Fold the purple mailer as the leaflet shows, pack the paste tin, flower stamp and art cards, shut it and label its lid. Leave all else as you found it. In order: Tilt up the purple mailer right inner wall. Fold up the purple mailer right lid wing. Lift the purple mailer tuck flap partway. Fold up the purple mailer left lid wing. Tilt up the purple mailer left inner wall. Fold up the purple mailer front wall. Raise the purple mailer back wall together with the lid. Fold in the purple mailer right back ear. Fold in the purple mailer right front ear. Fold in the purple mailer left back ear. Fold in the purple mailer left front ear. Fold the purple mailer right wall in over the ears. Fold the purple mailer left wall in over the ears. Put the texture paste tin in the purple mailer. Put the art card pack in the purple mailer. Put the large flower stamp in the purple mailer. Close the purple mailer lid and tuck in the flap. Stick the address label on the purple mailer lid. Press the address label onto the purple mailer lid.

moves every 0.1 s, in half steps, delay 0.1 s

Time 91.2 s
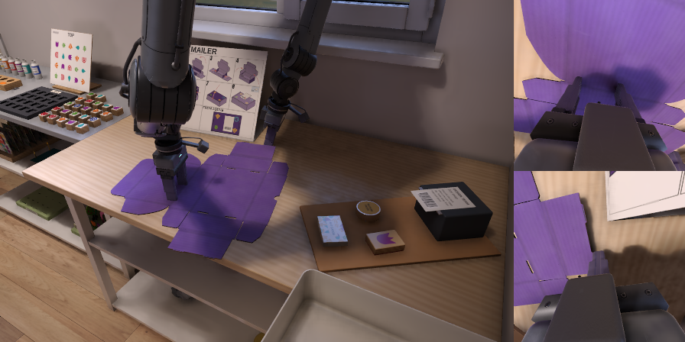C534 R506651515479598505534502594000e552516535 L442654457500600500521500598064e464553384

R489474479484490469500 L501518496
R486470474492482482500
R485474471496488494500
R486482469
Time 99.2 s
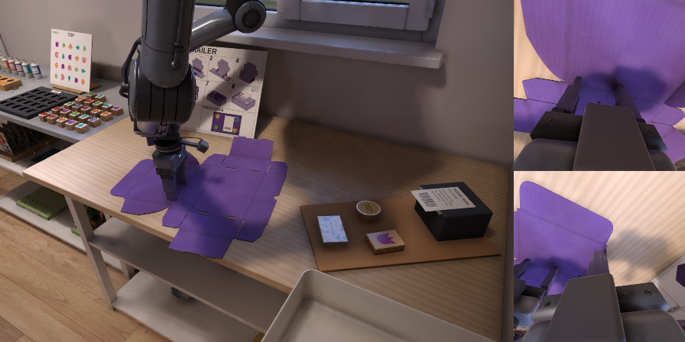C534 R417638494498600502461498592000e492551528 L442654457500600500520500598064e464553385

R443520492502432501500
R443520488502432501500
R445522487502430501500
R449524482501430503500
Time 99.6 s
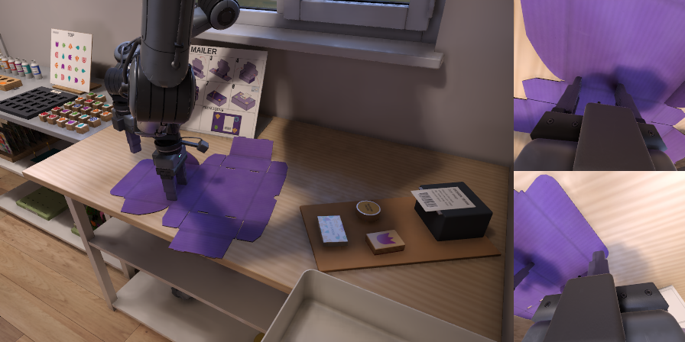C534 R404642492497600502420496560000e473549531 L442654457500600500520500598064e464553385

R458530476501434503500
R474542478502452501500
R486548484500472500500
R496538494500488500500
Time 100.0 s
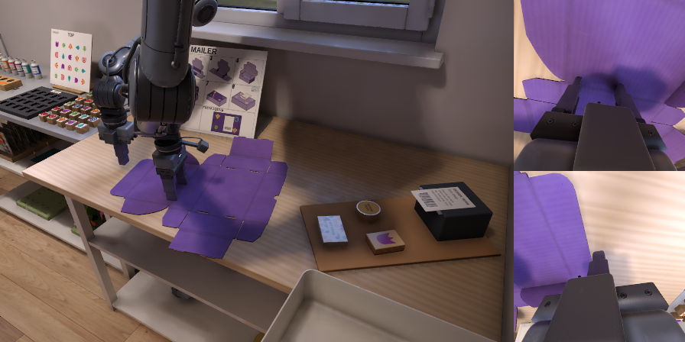C534 R396650487495600501402495521000e458546528 L442654457500600500520500598064e464553385

R498522499
R502514501
R502510501
R501506503
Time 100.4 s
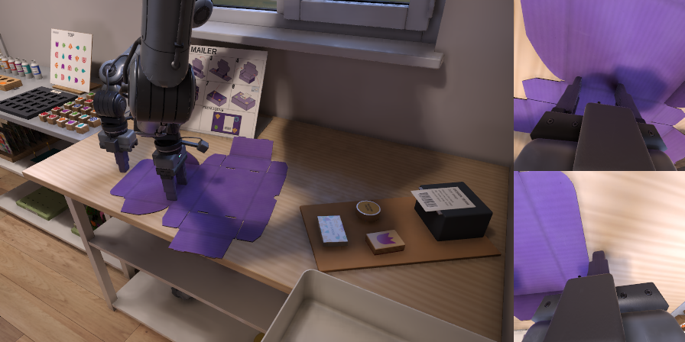C534 R395655487495600501402495518000e455546524 L442654457500600500520500598064e464553385

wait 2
R507504498500498500500
R511502493
R514502490500498500500
R515502495
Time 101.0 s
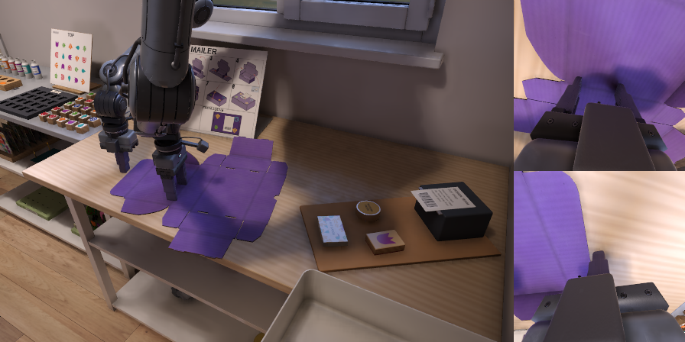C534 R397655485495600501402495517000e455546525 L442654457500600500520500598064e464553385

R513502498
R515502499496500501500
R511496498473500503500
R513490498454502503500
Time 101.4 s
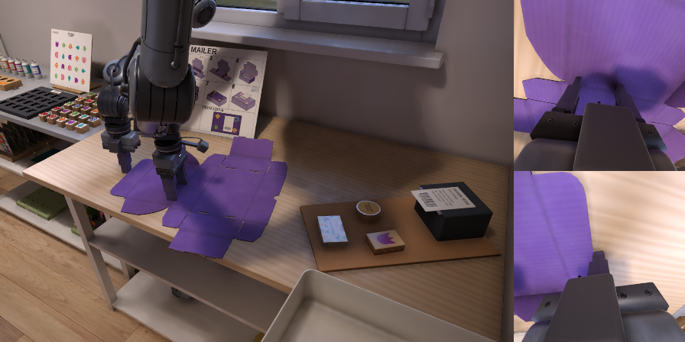C534 R398654485493599493402494518000e458546528 L442654457500600500520500598064e464553385

R515484499463518495500
R517482500485532484500
R516482497512524479500
R517482495533508478500
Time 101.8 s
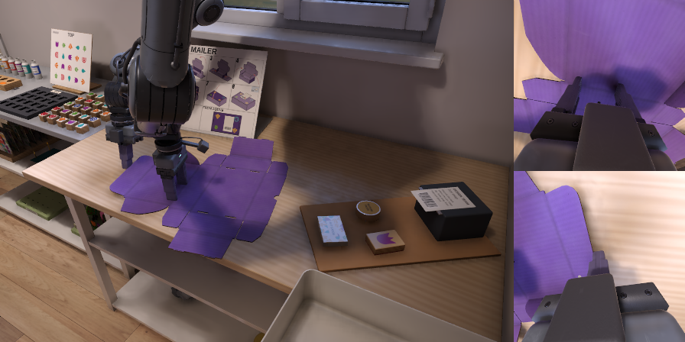C534 R399651486495598479406503533000e462546532 L442654457500600500521500598064e464553384

R520478492531492486500
R525474490518482492500
R527478491508488495500
R527486491501496496500
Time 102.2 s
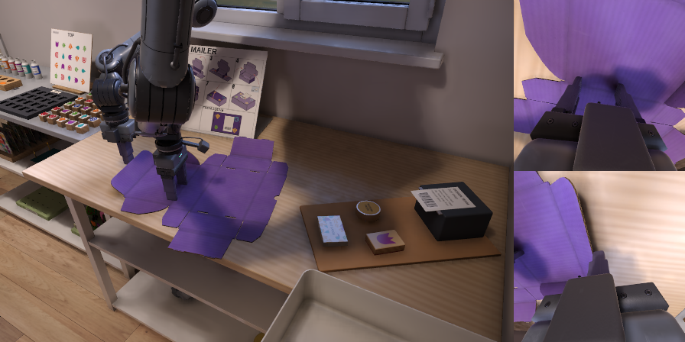C534 R402646485504600499404504528000e457546527 L442654457499600500521500598064e464553384

R534492489
R538494488498500495500
R541498487498500493500
R543504486498498493500
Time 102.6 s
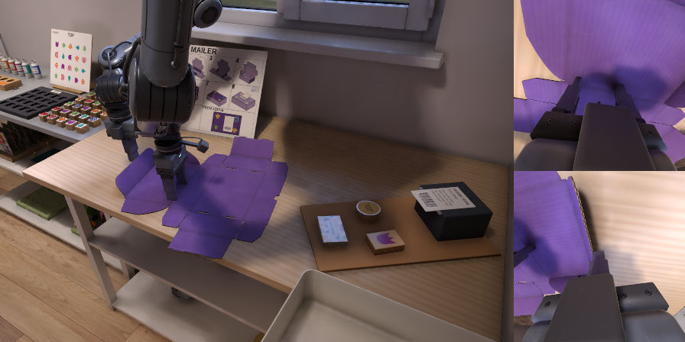C534 R407643483505600499404506528000e461547528 L442654457500600500521500598064e464553385

R543508488498498493500
R532508493498500493500
R506502500
R480496508
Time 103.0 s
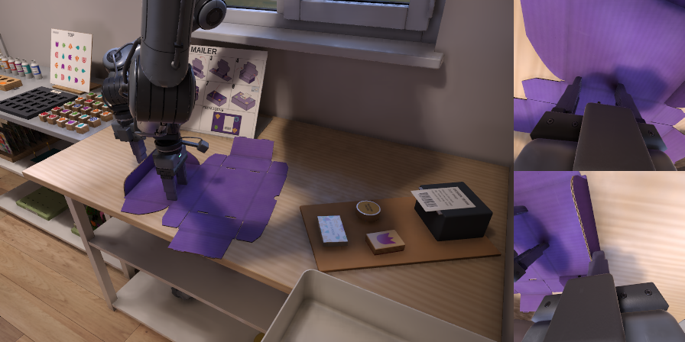C534 R413644481509600498404510527000e464548528 L442654457500600500521500598064e464553385

R466488511501500504500
R466482511503500510500
R476472508504500512500
R492464504504502512540 L500512494498498499460
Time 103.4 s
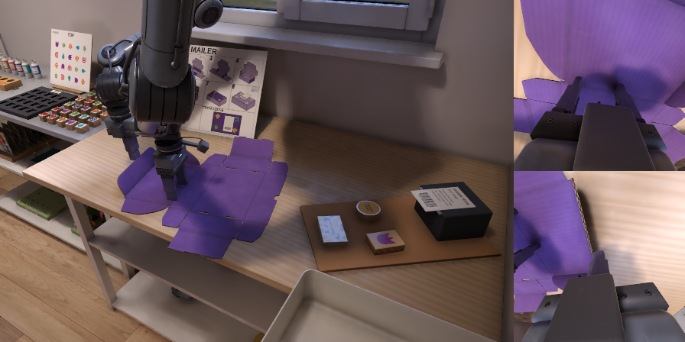C534 R406640483504600499404504527000e462547529 L442654457500600500521500598064e464553385

R533466497502516507540 L492486487498502499460
R571476487501532503540 L477460475497506501460
R590490481500538500540 L460460458497510503500
R594502487500540500540 L446482444496510501460
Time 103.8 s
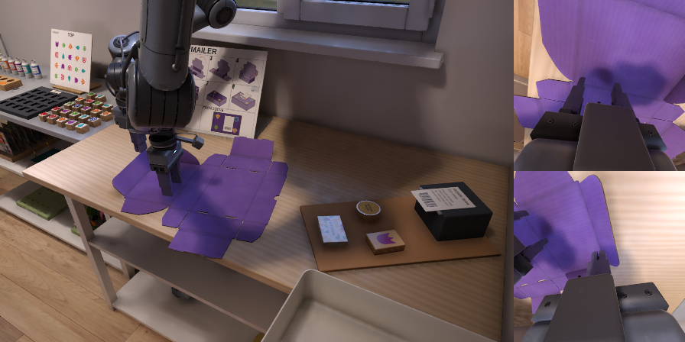C534 R416635481500600500409500542009e470548532 L438649454500600499524501597043e464553381

R595510490500540500540 L436494436496510501464
R595514485500538500534 L438498437497510501500e469488468
R593520478500538500500 L439500433497510501500
R587526472500538500500 L438504437496510501500
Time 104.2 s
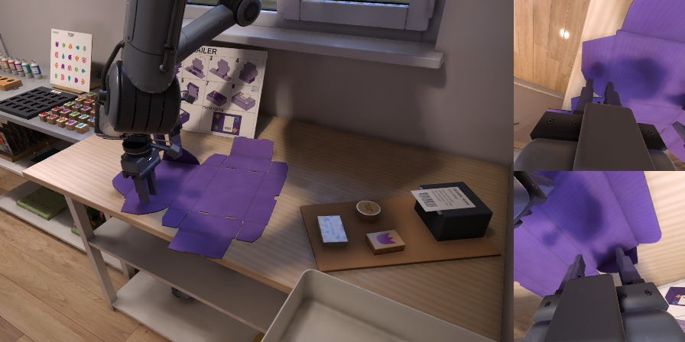C534 R439637477500600500428500570064e491548537 L423647438498600497532504595014e458551372

R584534469500538500500 L447522447496508501500
R577542464500536500500 L462536459498506499500
R562556469500528500500 L478532477500504500500
R545564476499520502500 L492520493
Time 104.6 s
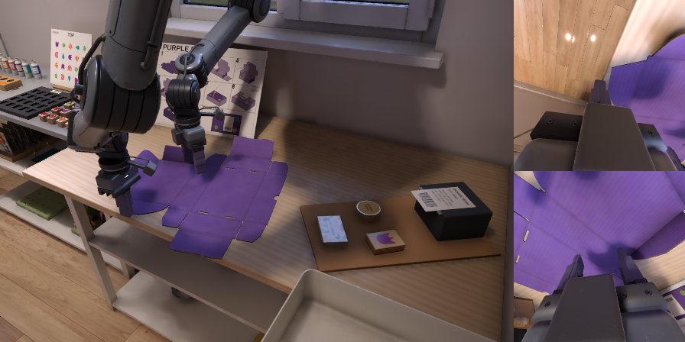C534 R455645471501600500447500585064e495547538 L414652429499600495537505593000e453549371

R524550487 L499514502
R506530496 L502512501
R498520499 L500508500
R499518502
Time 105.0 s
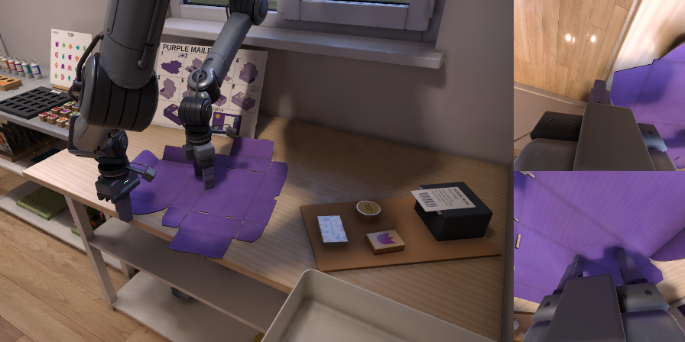C534 R459654468500600500452500588064e494549535 L414655429498600495537505593000e452549372

hold
hold
L501504509
L503502516500502500500
L503502520
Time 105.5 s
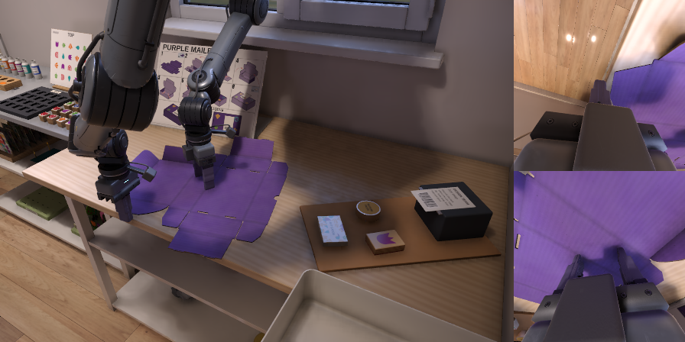C534 R459654468500600500452500588064e494549534 L414655430498600494538506592000e452549372

L504502523
L505502517
L503500514502500505500
L500496511512500526500
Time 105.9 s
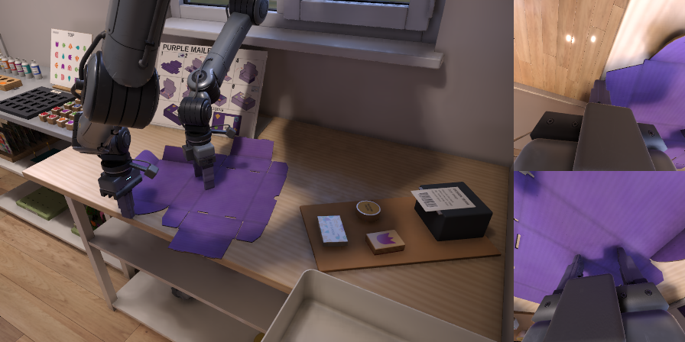C534 R459654468500600500452500588064e494549534 L415655432497600494538506592000e452549374

L502490511523498542500
R500518500 L507484509526482529500
L511480510522468504500
L509482512511476476500e518508509
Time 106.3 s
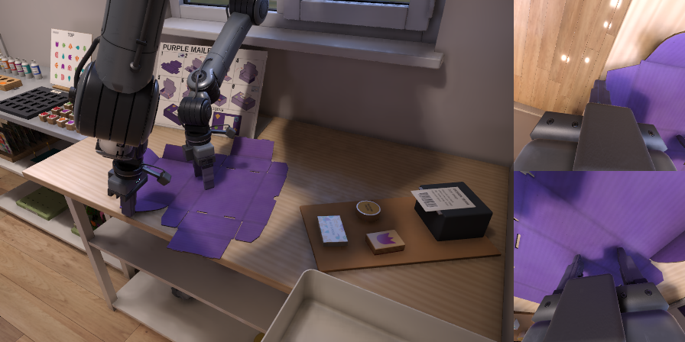C534 R459654468500600500453500588064e494549534 L415653433477597506527501596000e455548362

L508482513502494460500e499510544
L508474520498508465500
L509472522497516480500
L511478523499512491500
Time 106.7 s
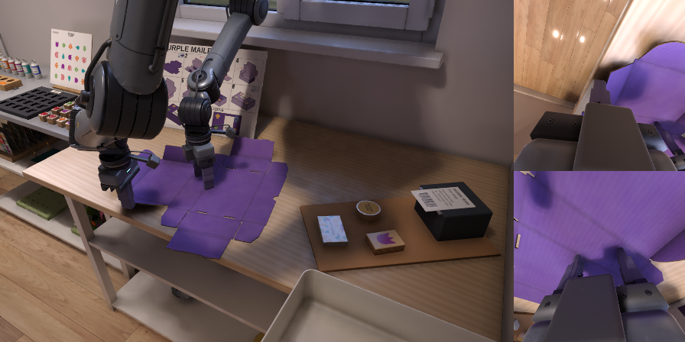C534 R459654468500600500453500588064e494549534 L415648436499600505524495597000e456550367

L509486522
L511492527503502499500
L513494535
L514498537505500498500
